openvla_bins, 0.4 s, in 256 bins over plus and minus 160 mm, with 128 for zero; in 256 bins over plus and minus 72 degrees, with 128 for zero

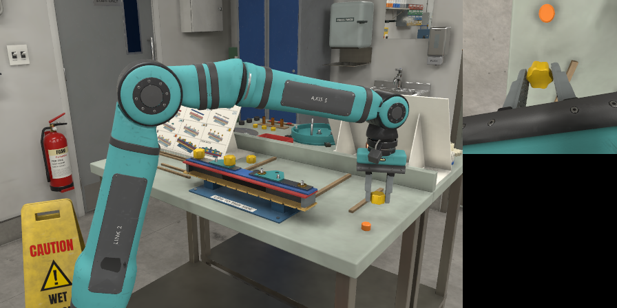R 369 108 1029, 3 95 30, -96 -5 28, 35. Base. Camera 477, -3 -95 -30

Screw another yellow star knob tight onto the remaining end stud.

93 81 117 127 84 114 58 128 128 128
